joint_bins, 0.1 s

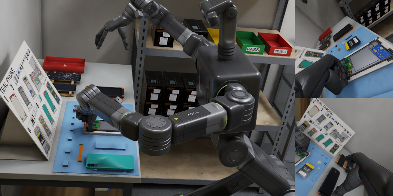R joints 120 57 -73 118 -96 97 -121, 450 -224 253, 0 0 -100, 100 0 0, 96, tips 15 -12 123, 21 106 124, 4 106 125, -13 107 122, -28 104 102. L joints 95 29 -90 84 109 -56 -39, 531 25 16, 0 -1 -100, -7 100 -1, 0, tips 17 -40 106, 20 -52 107, 7 -44 74, -10 -40 66, -22 -40 59. Torso joints 194. Base. Camera 548 1324 886, -15 -86 -48, -99 11 11

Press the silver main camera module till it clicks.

128 128 128 128 128 128 128 255 128 128 128 128 128 128 128 128 128 128 128 128 128 128 128 129 128 129 128 128 127 129 0 128 130 128 128 126 128 128 128 128 128 128 128 128 128 128 128 128 128 128
